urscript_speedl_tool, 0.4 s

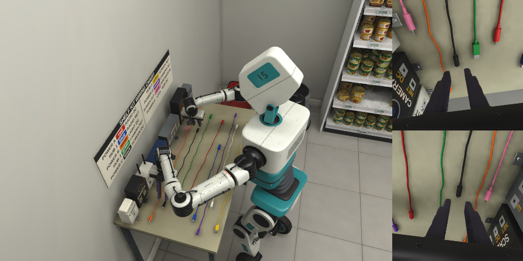R -80 1362 1367, 11 93 34, -95 0 31, 29. L -254 1360 850, -12 93 -34, 95 0 -32, 29. Base. Camera 1431, -5 72 69, 100 6 0

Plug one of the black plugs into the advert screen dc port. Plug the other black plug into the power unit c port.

speedl(in_tool([0.032, 0.001, 0.088, 0.01, 0.00, 0.01]), a=5) # right
rq_move(197) # right
speedl(in_tool([0.033, -0.002, 0.085, -0.01, 0.00, -0.02]), a=5) # left
rq_move(198) # left
set_base([0.001, 0.000, 0.000])
